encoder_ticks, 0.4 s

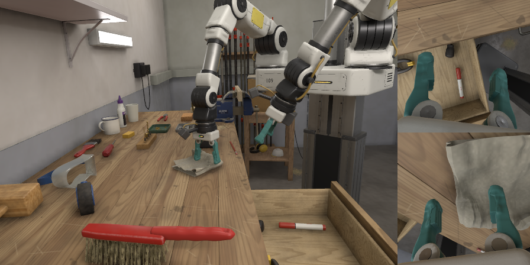R joints -4 61 3 95 -4 23 -3, 475 -125 924, 1 2 -100, 23 -97 -1, 60. L joints 31 49 41 126 -22 6 -54, 401 45 1014, 14 -45 -88, -95 -31 0, 72. Torso joints 836. Camera 1056 519 1238, -63 -73 -25, -75 66 -5
1997,2737,2082,3130,1998,2314,2011,60,2404,2606,2512,3477,1798,2118,1432,72,836

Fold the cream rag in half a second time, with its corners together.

2125,2664,2186,3190,1901,2326,1747,60,2403,2606,2511,3477,1798,2118,1433,72,836
